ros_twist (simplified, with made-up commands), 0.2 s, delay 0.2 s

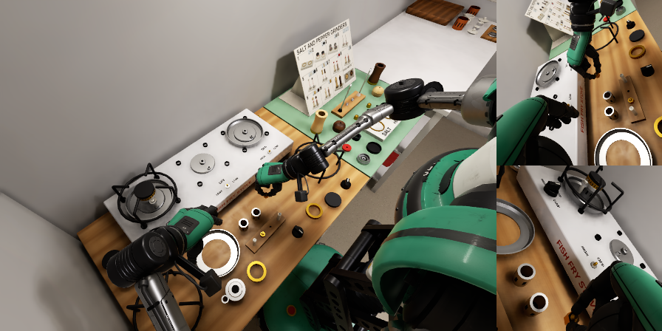R 380 69 108, 1 0 -100, 84 55 1, 2, tips 14 34 124, 16 57 125, 6 44 66, -10 41 58, -21 40 53. L 347 324 244, 0 0 -100, -35 94 0, 96, tips 15 12 123, 21 -106 124, 4 -106 125, -13 -107 122, -28 -104 102. Base. Camera 157 390 790, 40 -43 -81, -71 -71 2

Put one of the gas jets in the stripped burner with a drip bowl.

right_twist: {linear: {x: 0.202, y: -0.125, z: 0.029}, angular: {x: 0.00, y: 0.00, z: -0.05}}
right_gripper: {position: 0.000}
right_thumb: {thumb_x: 0.000, thumb_y: 0.000, thumb_z: 0.000}
right_index: {index_x: 0.000, index_y: 0.000, index_z: 0.000}
right_middle: {middle_x: 0.000, middle_y: 0.003, middle_z: -0.007}
right_ring: {ring_x: 0.000, ring_y: 0.000, ring_z: 0.000}
right_little: {little_x: 0.000, little_y: 0.000, little_z: 0.000}
left_twist: {linear: {x: 0.000, y: 0.000, z: 0.000}, angular: {x: 0.00, y: 0.00, z: 0.00}}
left_gripper: {position: 0.096}
left_thumb: {thumb_x: 0.000, thumb_y: 0.000, thumb_z: 0.000}
left_index: {index_x: 0.000, index_y: 0.000, index_z: 0.000}
left_middle: {middle_x: 0.000, middle_y: 0.000, middle_z: 0.000}
left_ring: {ring_x: 0.000, ring_y: 0.000, ring_z: 0.000}
left_little: {little_x: 0.000, little_y: 0.000, little_z: 0.000}
cmd_vel: {linear: {x: 0.000, y: 0.000}, angular: {z: 0.00}}
